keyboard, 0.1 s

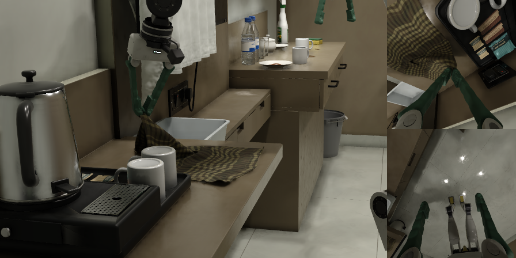R 469 172 2180, 0 100 0, 88 0 47, 124. L -120 287 1365, -23 96 17, -91 -15 -38, 2. Camera 1182, -1 24 97, 100 3 0

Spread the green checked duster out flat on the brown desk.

L> d7 r10 s4 i1 e3 j2 z3
